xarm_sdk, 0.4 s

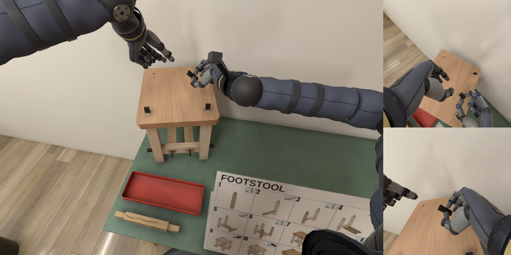R 606 -117 364, 49 64 -60, 86 -45 23, 4, tips 17 33 107, 19 59 108, 6 45 64, -10 42 58, -22 41 52. L 620 -39 429, 8 -69 -72, -72 -54 44, 11, tips 15 -28 124, 15 -65 125, 6 -44 74, -10 -40 66, -21 -39 59. Base. Head -11 51. Camera 125 -15 710, 62 -13 -77, -20 -98 0
right.set_servo_cartesian([606.0, -117.3, 363.9, 159.0, -50.2, 79.0])
right.set_gripper_position(35)
right.move_thumb(17.4, 32.7, 106.8)
right.move_index(18.6, 58.8, 107.9)
right.move_middle(6.2, 44.6, 64.3)
right.move_ring(-10.4, 41.5, 57.5)
right.move_little(-21.8, 41.3, 52.0)
left.set_servo_cartesian([620.4, -39.3, 429.5, 148.6, -32.6, -35.2])
left.set_gripper_position(97)
left.move_thumb(15.1, -28.2, 124.0)
left.move_index(15.3, -64.6, 125.3)
left.move_middle(6.2, -43.7, 74.4)
left.move_ring(-9.7, -40.0, 65.6)
left.move_little(-21.1, -38.6, 59.5)
base.move(0.0, 0.0, 0.0)
head.move(-11.4, 50.8)

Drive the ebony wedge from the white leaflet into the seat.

right.set_servo_cartesian([610.4, -84.7, 364.9, 155.5, -61.6, 69.2])
right.set_gripper_position(0)
right.move_thumb(17.4, 35.9, 105.1)
right.move_index(18.6, 55.2, 106.3)
right.move_middle(6.2, 44.7, 64.3)
right.move_ring(-10.0, 41.4, 57.8)
right.move_little(-21.2, 40.4, 52.5)
left.set_servo_cartesian([616.9, -47.2, 423.0, 148.5, -32.6, -35.5])
left.set_gripper_position(94)
left.move_thumb(14.6, -28.4, 123.7)
left.move_index(15.2, -64.4, 125.2)
left.move_middle(6.6, -43.8, 74.4)
left.move_ring(-9.8, -40.0, 65.8)
left.move_little(-20.8, -38.7, 59.5)
